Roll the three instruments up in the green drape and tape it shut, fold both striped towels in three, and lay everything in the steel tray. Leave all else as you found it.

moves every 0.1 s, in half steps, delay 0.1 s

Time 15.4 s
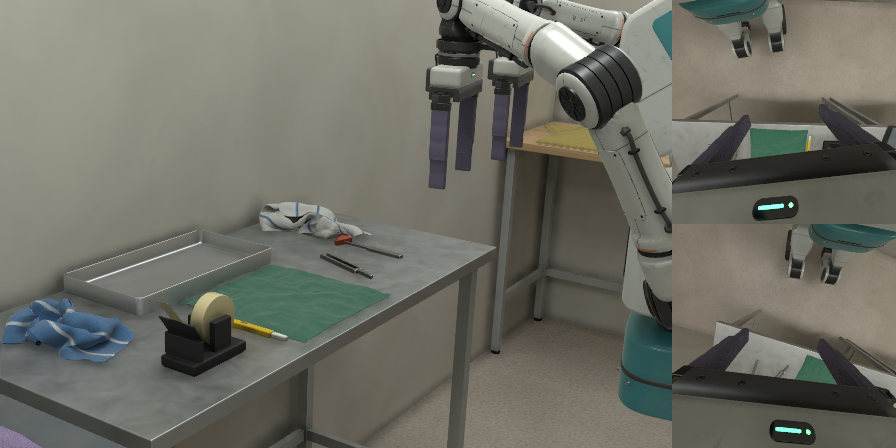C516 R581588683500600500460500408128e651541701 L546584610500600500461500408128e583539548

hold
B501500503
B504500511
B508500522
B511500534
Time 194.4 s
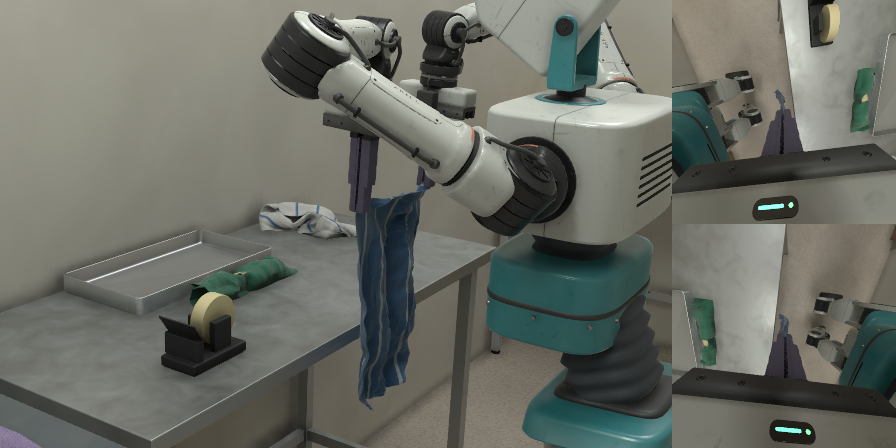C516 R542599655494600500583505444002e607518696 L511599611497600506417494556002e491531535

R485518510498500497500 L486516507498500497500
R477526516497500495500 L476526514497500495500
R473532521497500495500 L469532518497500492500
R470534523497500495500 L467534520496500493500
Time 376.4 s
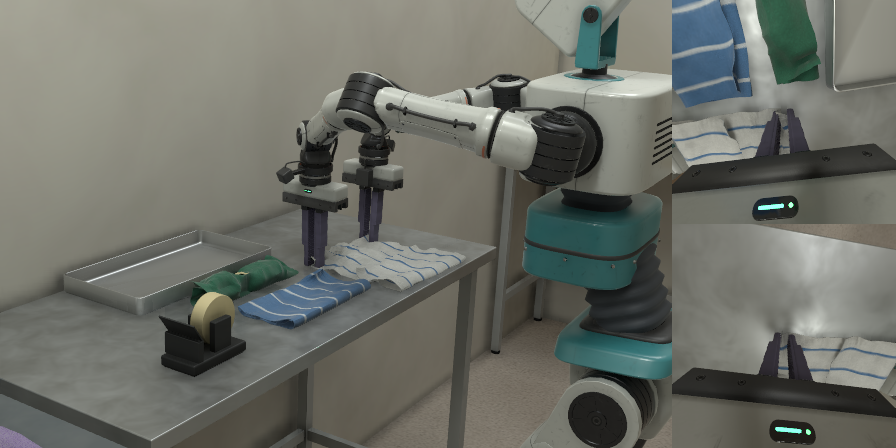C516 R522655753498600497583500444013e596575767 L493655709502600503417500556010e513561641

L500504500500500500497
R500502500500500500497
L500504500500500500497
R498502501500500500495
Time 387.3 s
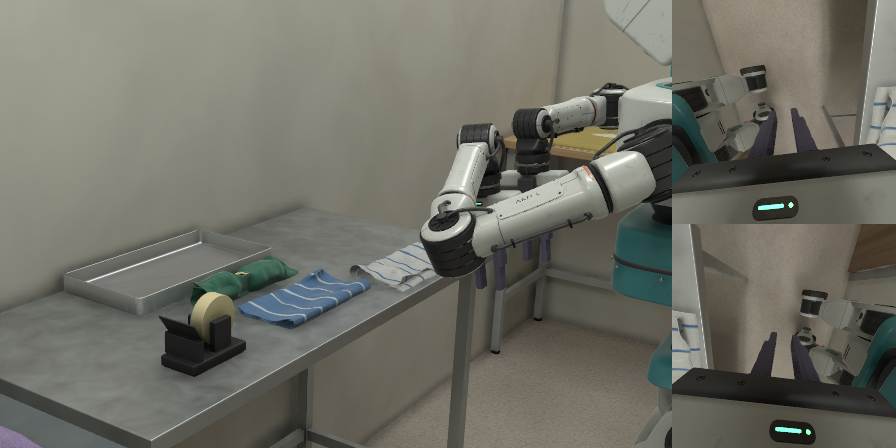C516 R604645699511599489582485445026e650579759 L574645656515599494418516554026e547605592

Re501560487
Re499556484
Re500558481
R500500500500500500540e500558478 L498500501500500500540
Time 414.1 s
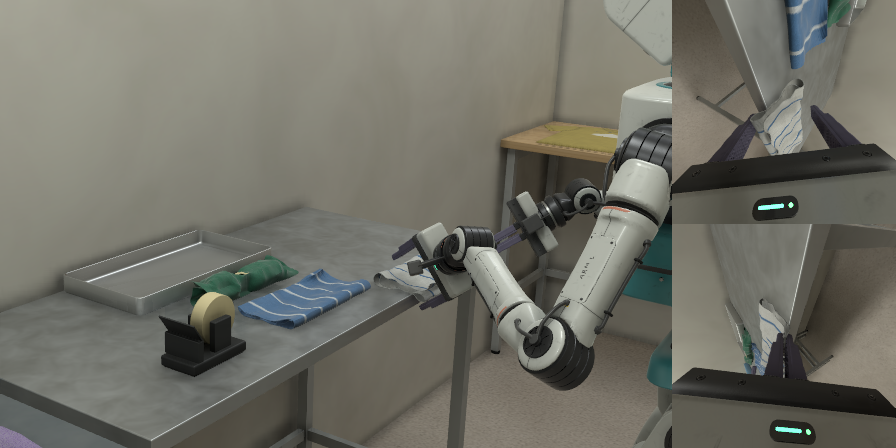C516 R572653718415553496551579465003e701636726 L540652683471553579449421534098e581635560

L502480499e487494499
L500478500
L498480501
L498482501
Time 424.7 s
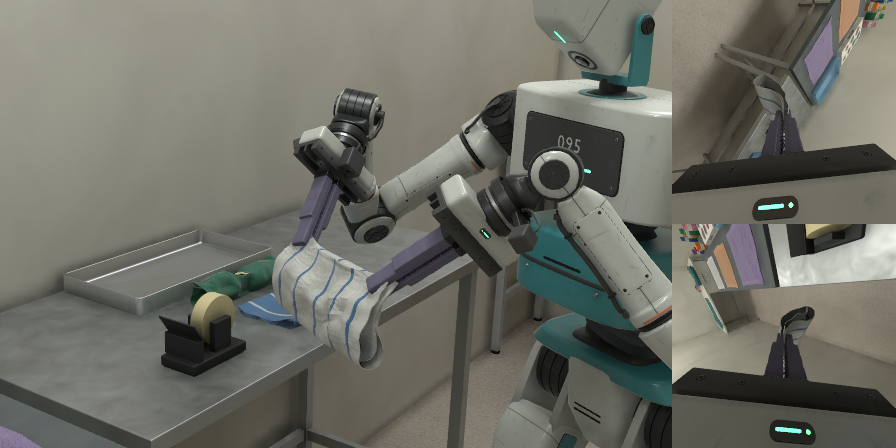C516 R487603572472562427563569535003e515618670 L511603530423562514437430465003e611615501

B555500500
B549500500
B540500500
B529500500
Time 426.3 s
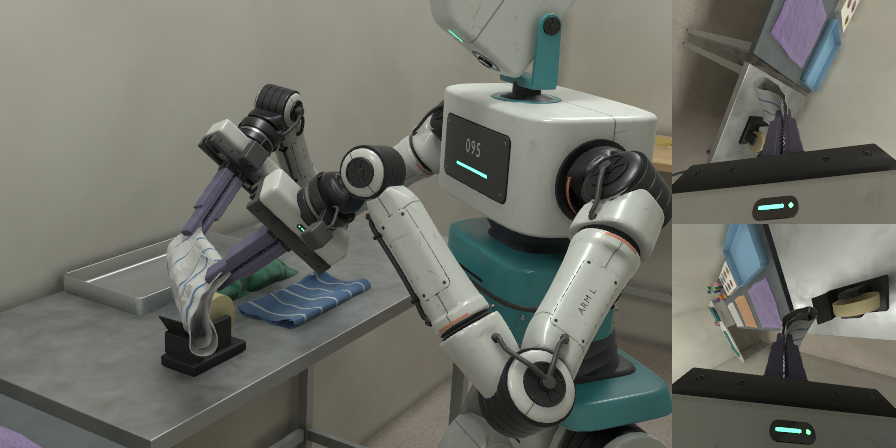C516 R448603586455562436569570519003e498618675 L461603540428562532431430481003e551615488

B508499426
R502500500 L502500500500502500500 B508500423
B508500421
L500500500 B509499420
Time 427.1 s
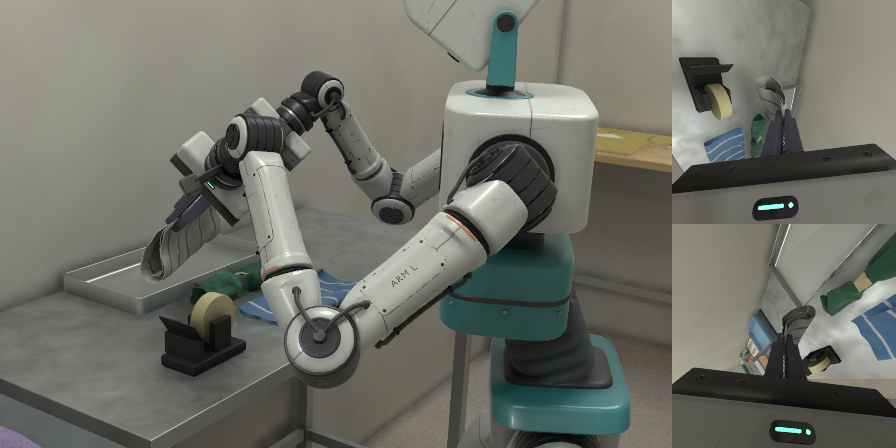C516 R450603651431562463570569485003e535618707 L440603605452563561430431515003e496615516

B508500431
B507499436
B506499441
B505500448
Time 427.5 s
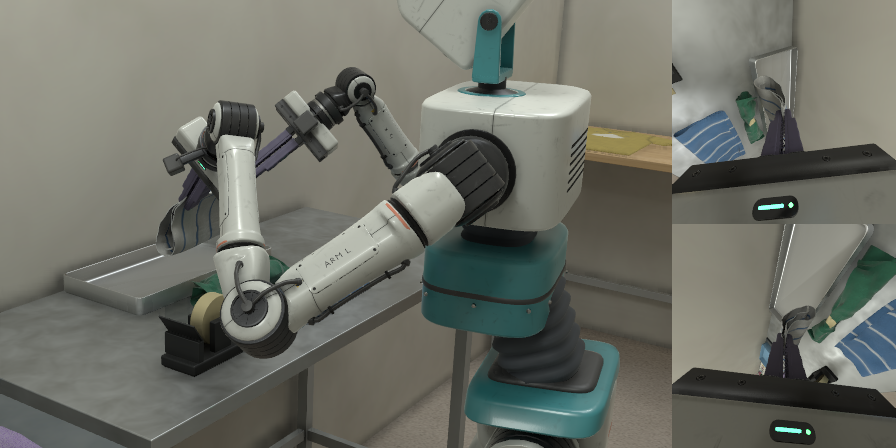C516 R461603679425562479566569470003e556618714 L441603635466562570435431530003e477615537

L499500498 B505500455
R499500498 B504500462
R497500499 L499500498 B503500470
B503500479
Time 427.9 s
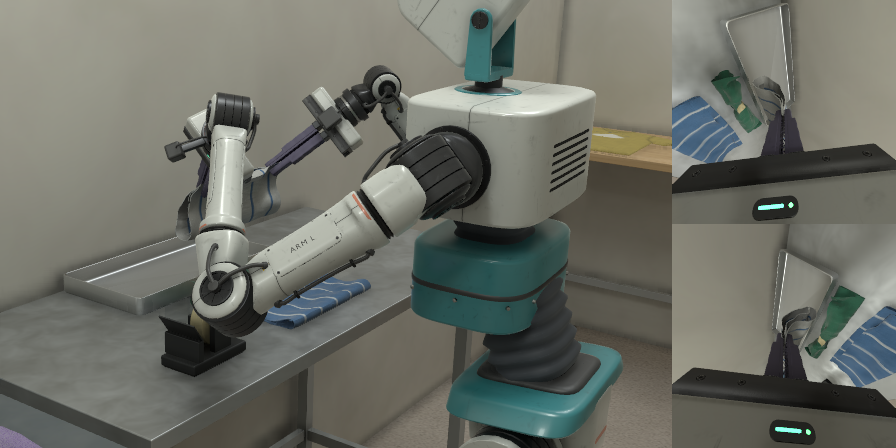C516 R472603695422562490561569461003e571618717 L446603655477562575440430539003e467615552

B502500487
R499500498 L499500498
hold
hold
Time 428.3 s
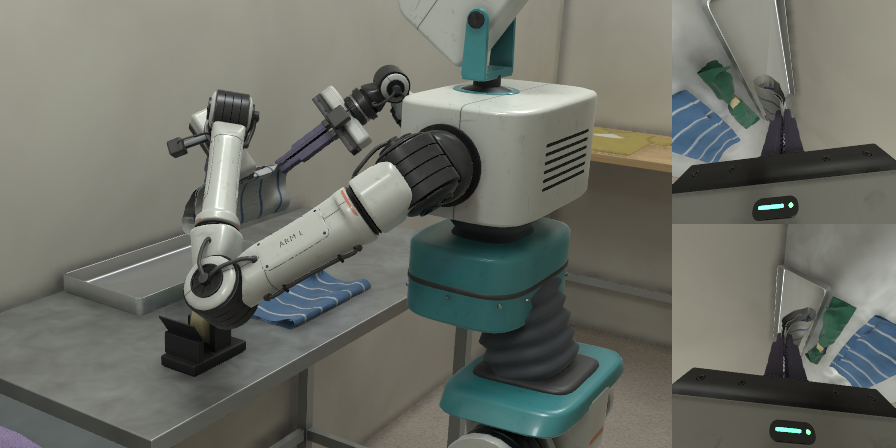C516 R475603700422562494559569458003e575618717 L447603661480562576442431542003e464615557

hold
L500500500
R500500500 L500500500500498500500
hold
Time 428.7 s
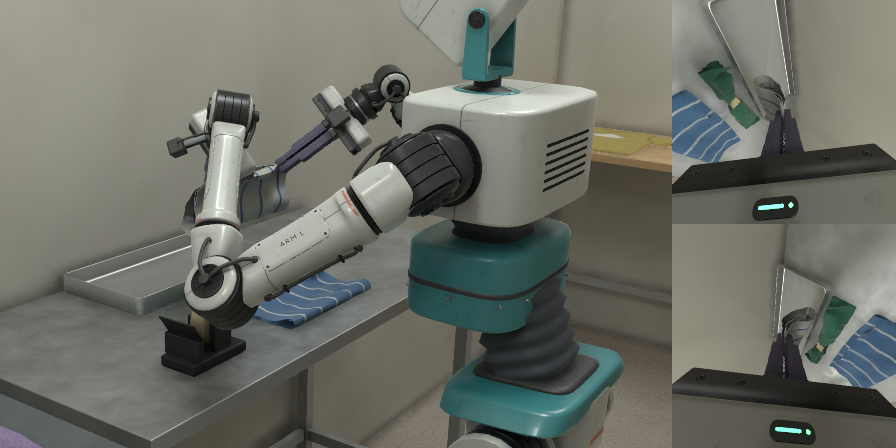C516 R475603700422562494559569459003e575618717 L447603661480562576442430542003e464615557

hold
L500500500
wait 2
R498500501 L498500501
R485502506 L485502503
R468504510 L470504509
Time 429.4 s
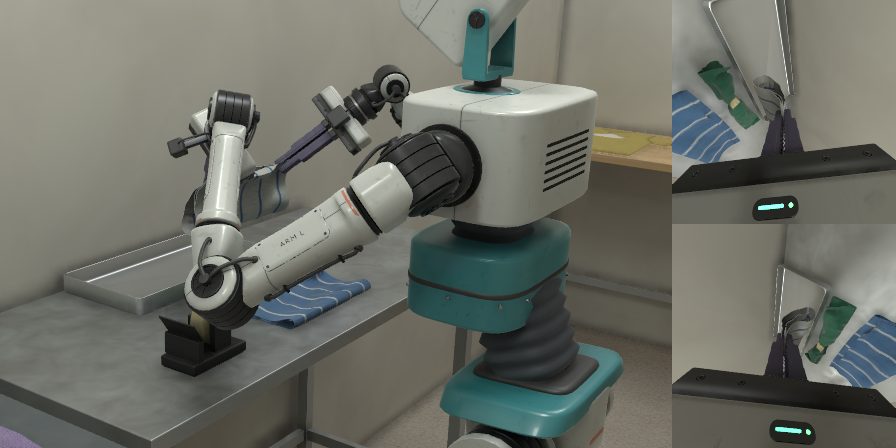C516 R474603700422562494559569459003e575618717 L447603661479562575441430541003e464615557

R447508514501498502500 L451508514501498502500
R434512521 L437514518
R431516523 L431518520501498502500
R430518521501498502500 L433518519
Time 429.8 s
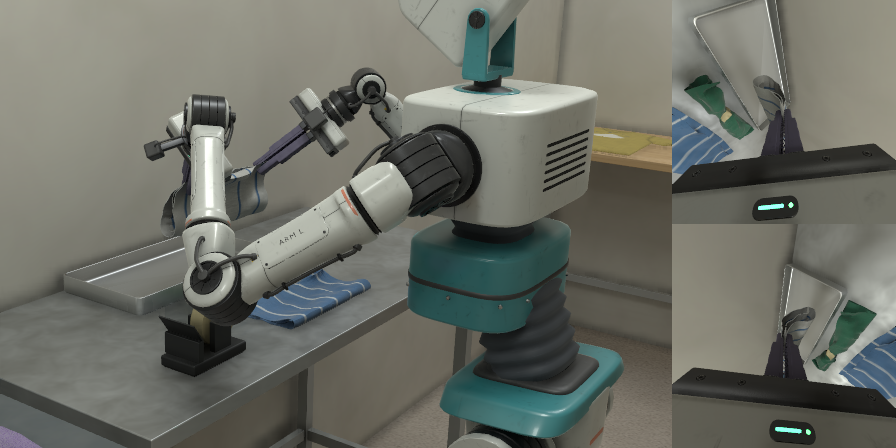C516 R462605704422562493559570460003e569616716 L435605664479562576441430541003e463614559

R431520520 L435520518501498502500
R436524519501500504500 L436524517501498502500
R440524519 L441526516
R446528517 L445526515501498502500
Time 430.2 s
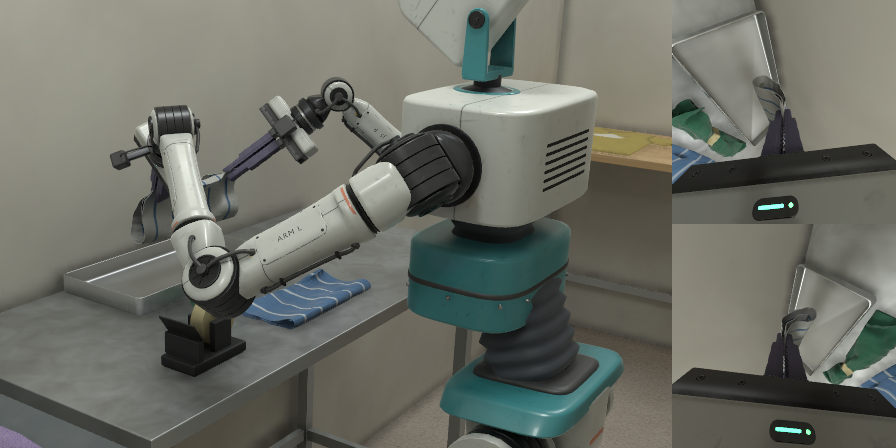C516 R447611708421561492559570461003e561614713 L421611668478562576441430540003e463613562

R450530515 L450528515
R451532514501500502500 L453532513501500502500
R454536514 L455536512
R459538514501502502500 L457538512502498503500
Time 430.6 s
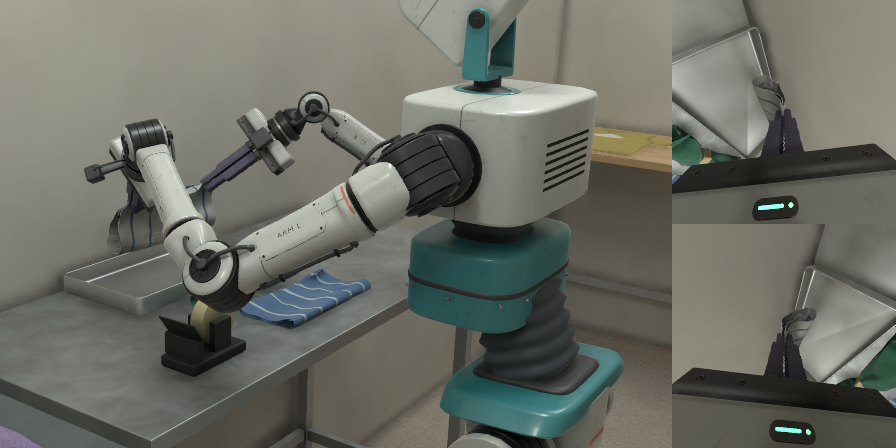C516 R436618711421561492559571461003e555613710 L410617672477561576442429539003e462612565

R469538511 L467540513
R478538507501500502500 L477540509
R487536506501500502500 L486534505
R493532504 L495530503
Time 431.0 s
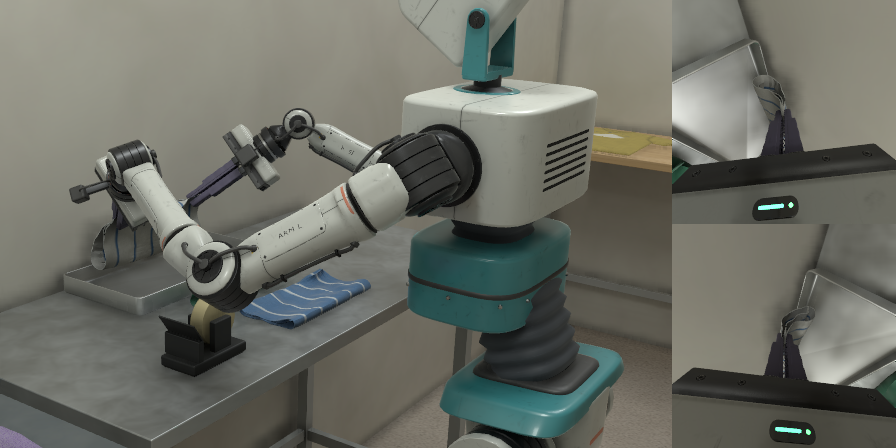C516 R429626713421560493558572461003e552613707 L403626674476560576442428538003e463613568

R500528500 L500530500497500499500
R507526496499500498500 L505528497
R514522493498500497500 L512522492499500498500
R517518489498500497500 L518518488498500497500
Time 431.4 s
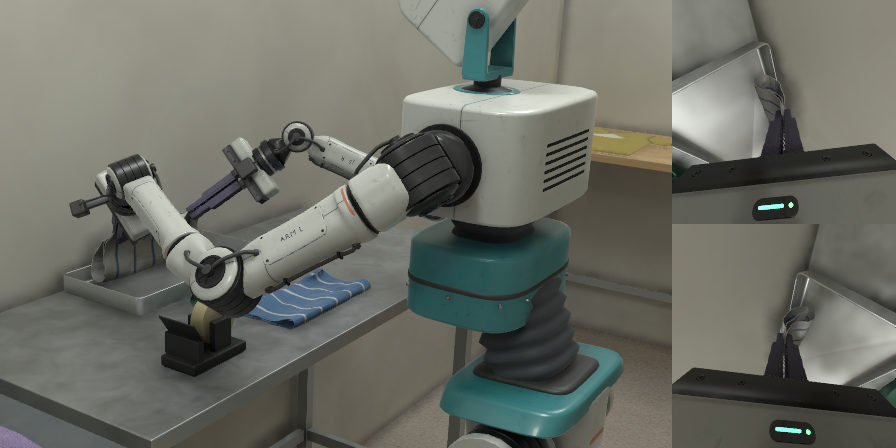C516 R430632713421561493558571461003e553616706 L403633674476561576442429539003e464615568

R518518488498500497500 L520516487
R521520488497500495500 L520518487497502495500
R521522488496500493500 L520522487496500493500
R518524488494500492500 L518522488494500492500
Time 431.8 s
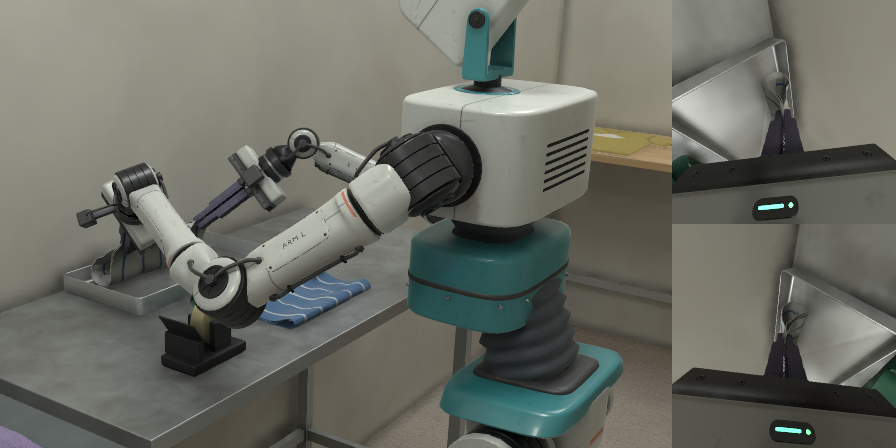C516 R434637710423563491561568460003e556618706 L408637671478563575440431541003e466617564

R517524489493500490500 L518524488493500490500
R517524489493500490500 L517526489493500490500
R517526489493500490500 L517526489493502490500
R517526489493500490500 L515526490493502490500
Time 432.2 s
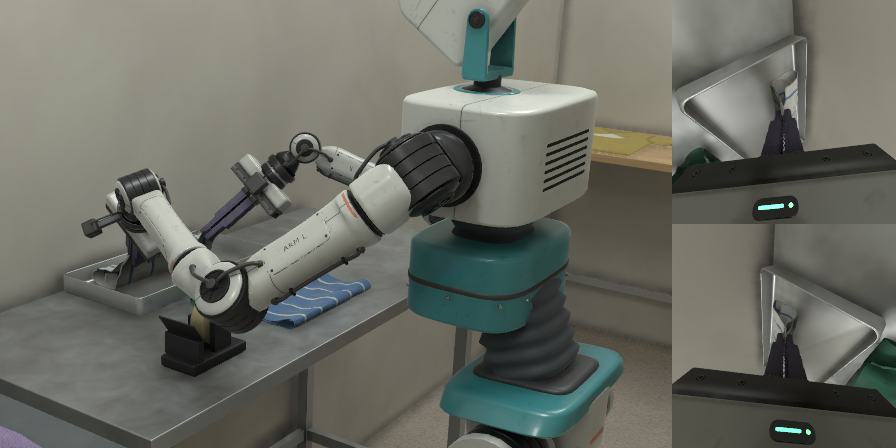C516 R438642708428568488565562457003e557620706 L412642668483568571435438544003e467618563

R515524490493500490500 L513524491493500490500
R513524491493500490500 L514524493493500490500
R512522492493500490500 L513522494493500490500
R510520493494500492500 L510520493493500490500
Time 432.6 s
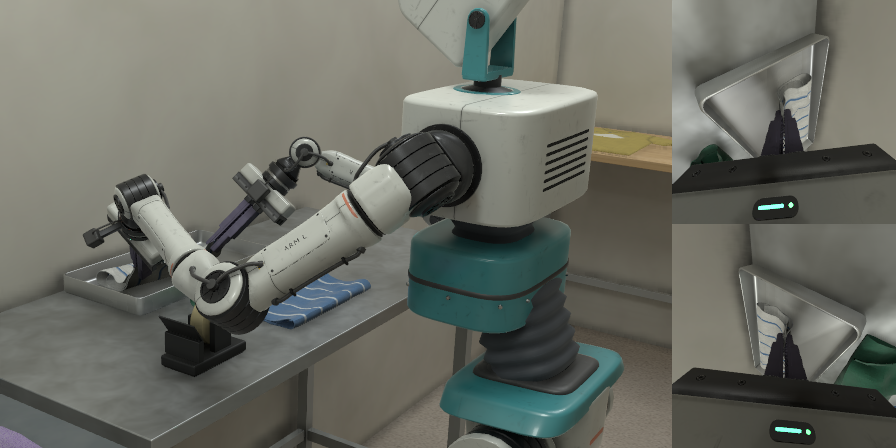C516 R441648706433572485570555453003e558621705 L415648666488572568431445547003e467619563

R505514494496500493500 L508516494496500493500
R505512497497500495500 L505512497497500495500
L503506498
hold
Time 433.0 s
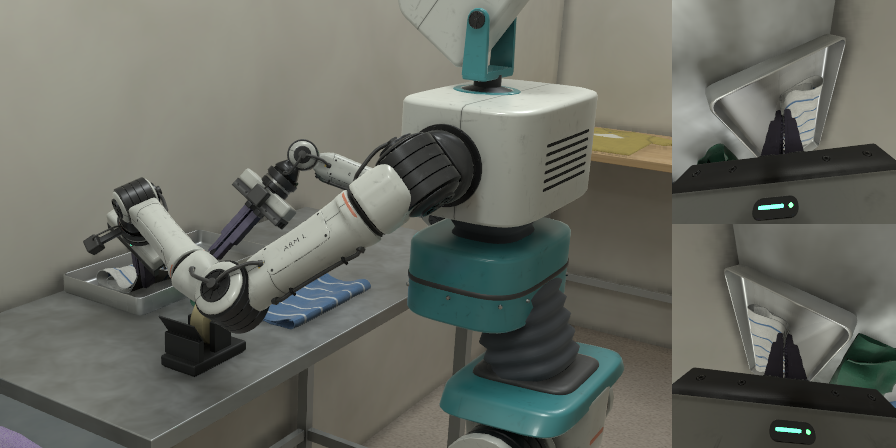C516 R443650705436575482572550452003e557620705 L416650665492575566428450548003e467618564

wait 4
L500502500
hold
hold
hold
R498500501501500497525 L500500500499500498525
R498498501498500497500 L498498501
R497496499497500495500 L497496502498500497500
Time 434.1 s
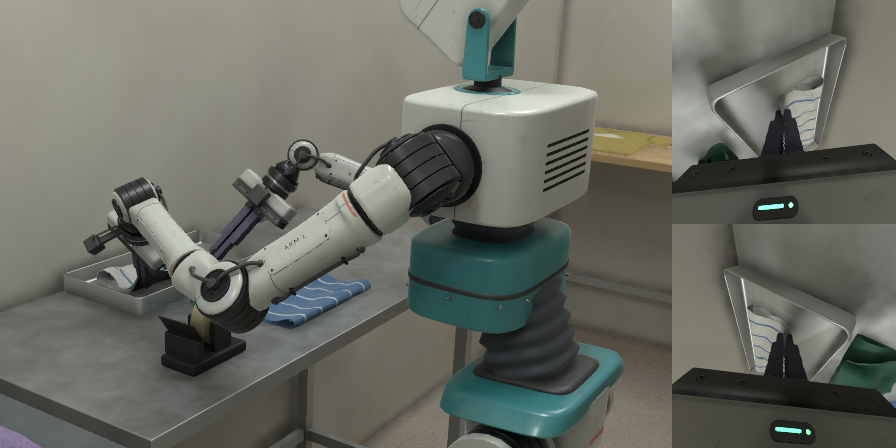C516 R443650705436575483572550452003e557620705 L416651665492575566428450548003e467618564

R497494499496500493500 L498494501496500493500
R505494497490500485500 L507496496490500485500
R514500493485500479500 L513500491485500479500
R520502487483500475500 L518502488483500475500
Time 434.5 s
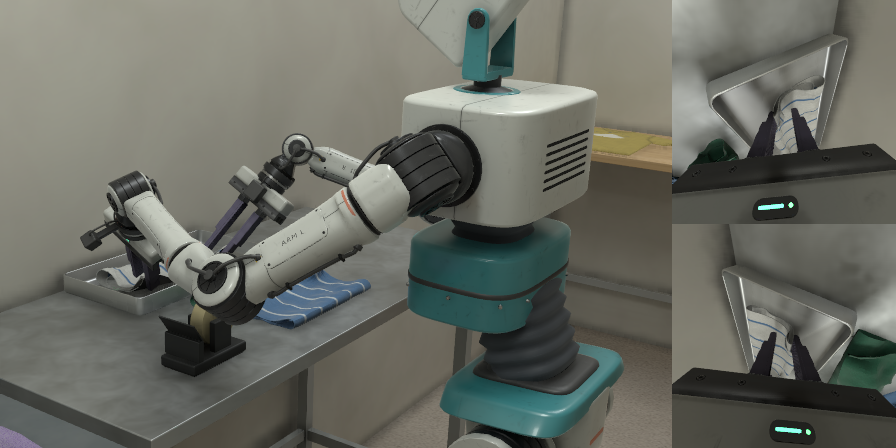C516 R443650705442578479575543450028e554617705 L417650665497578562425457550028e465616567

R522502483482500474500 L523502484482500474500
R521496485487500477500 L521496485484500477500
R517490489490500482500 L518490488489500483500
R512478492494500492500 L512478492
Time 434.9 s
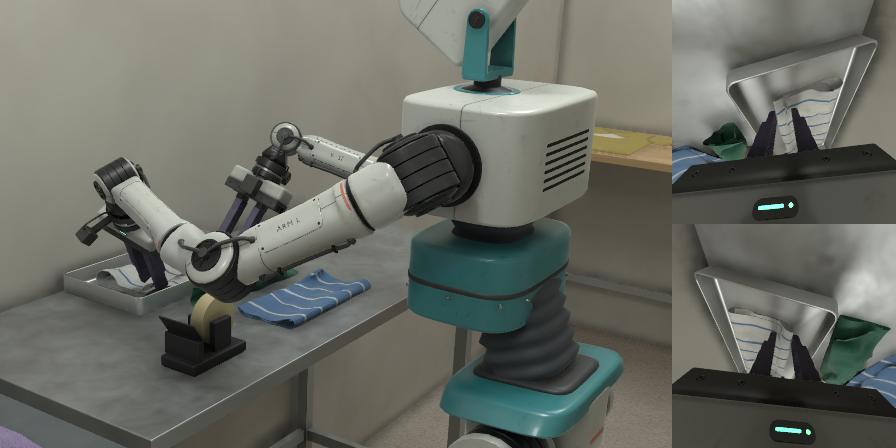C516 R447650701457585469581522446028e548611705 L421650662512584552419478554028e462610572

R508464497502500503500 L505466497499500503500
R506456501509500513500 L506454501507500514500
R506452501515500521500 L509450506515500521500
R509450503516500523500e536528510 L514452510516500523500e510526469
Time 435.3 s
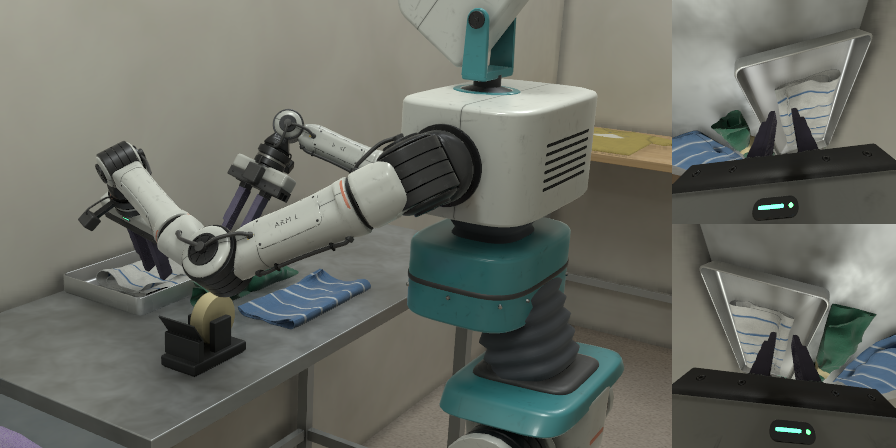C516 R449642701456584470581523446028e549610707 L423642661511585552419477554028e461609571

R509452503513500523500 L516454513515500521500
R508464504510500518500 L515462512513500515500
R507476503507500510500 L511472509508502509500
R503486501 L506488505503502505500
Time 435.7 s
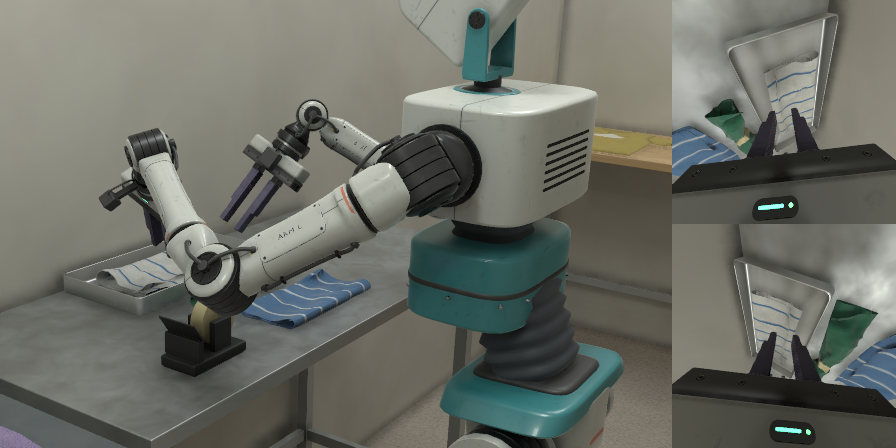C516 R451632701442579479575542449028e556615709 L426632663498579561424458550028e463613565

hold
R500500500500498500500
hold
hold
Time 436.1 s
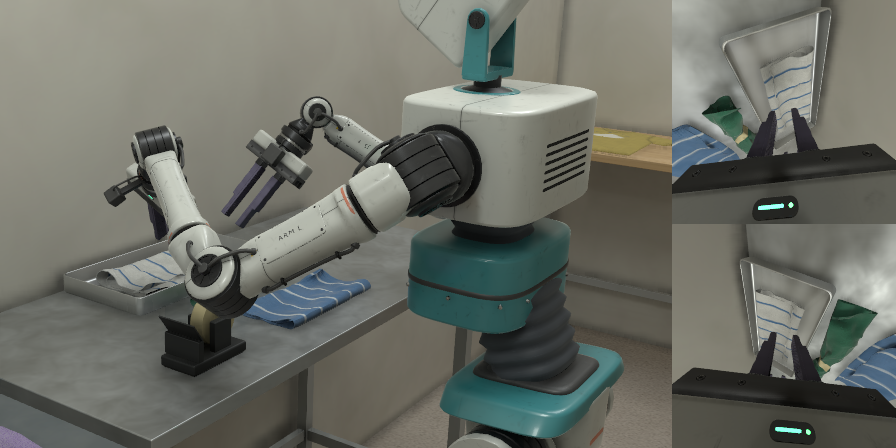C516 R452631701441578479575544450028e557615710 L427631664496578563426456550028e463613564

B499500500
B493500500
B481500501
B467500501
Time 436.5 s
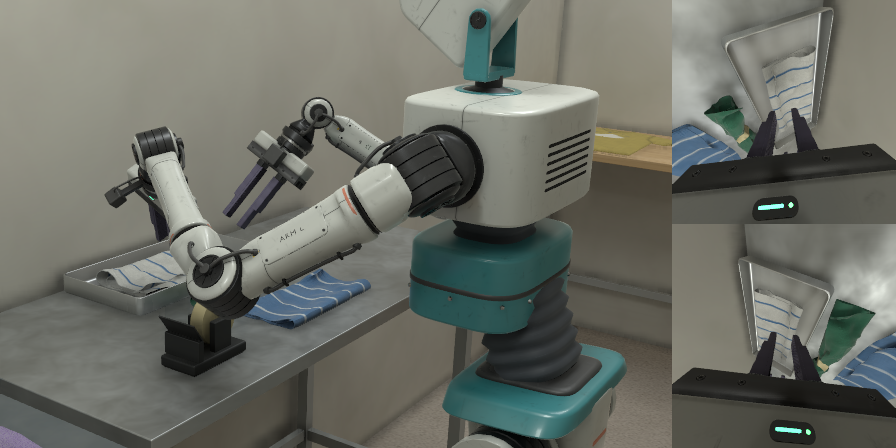C516 R453631700441578479575543450028e558615709 L428631663497578562425456550028e464613564

B456500501
B447500501
B442500501
B440500501
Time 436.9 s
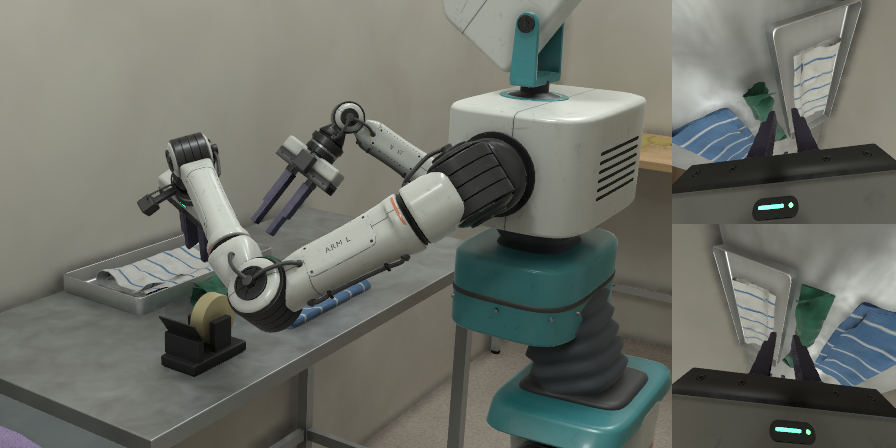C516 R470631688441578479575544451028e572615699 L445631651496578563425456550028e479613553

B441500502
L500500500 B446500502
B454500501
B464500501
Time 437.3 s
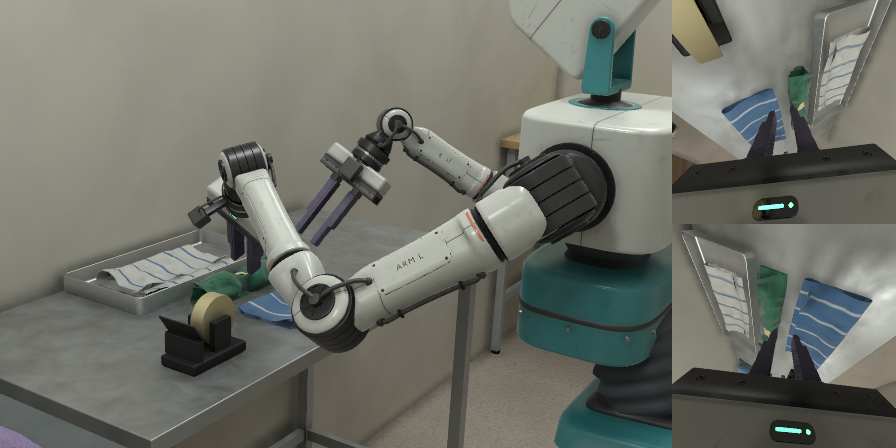C516 R491630673441578479575544451028e594615684 L467630636496578563425456549028e501613538

B476500501
B490500500
hold
hold
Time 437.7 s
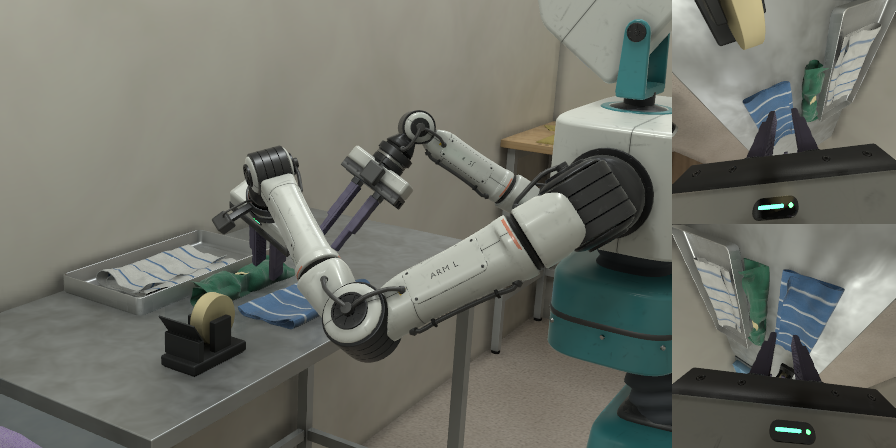C516 R498630668441578479575544451028e603615678 L474631630495578563425456549028e511613531

hold
hold
R500500500
hold
hold
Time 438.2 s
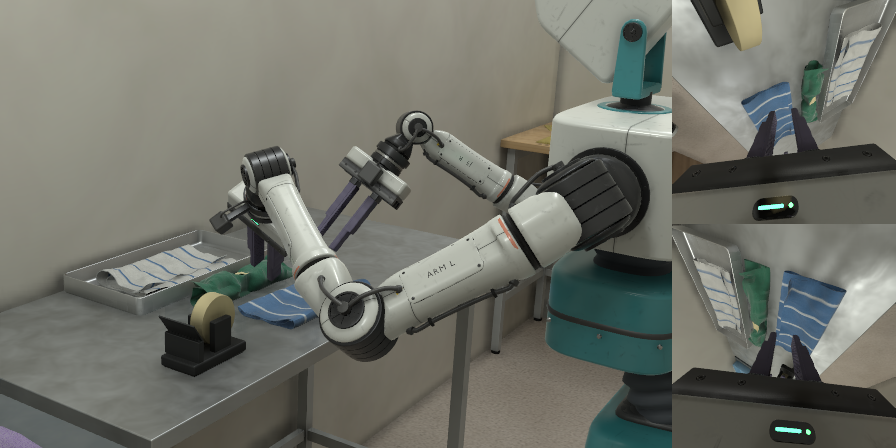C516 R498631669441578479575544451028e603615678 L473631631496578563425456550028e511613532

R500500514503500505540 L499500513503500505540
R499500532508500512540 L499500527508500512540
R500504543513502520540 L498504540513500520540
R499508546515502526540 L497508545517500525540
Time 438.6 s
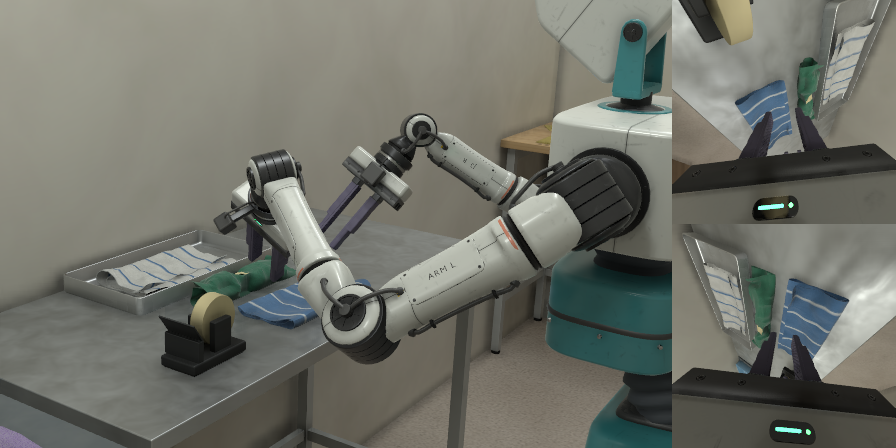C516 R498631673436575482572550453029e605616679 L473631635491575566428449548053e511614532

R499512542516500528540 L498512540518502527540
R499516534518502527540 L500514529517502525527
R499522517516502523531 L500520514517500522500
R499526506513500520500 L499526506516500521500
